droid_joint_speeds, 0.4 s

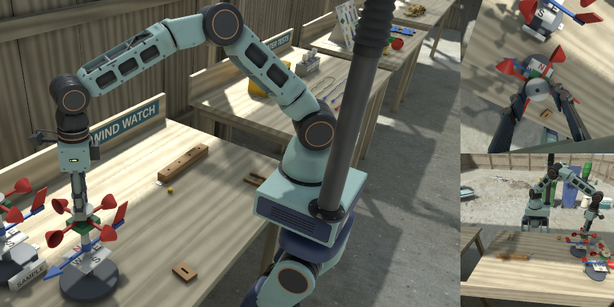R joints -33 44 27 76 -21 65 19, 414 448 256, 1 0 -100, 69 -72 0, 50. Torso joints 421. Base. Camera -249 1006 919, 39 -76 -52, -86 -50 9

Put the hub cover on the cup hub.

[0.00, 0.01, 0.00, 0.01, 0.00, -0.02, 0.01, 0.71, 0.000, 0.000, 0.000, 0.000]
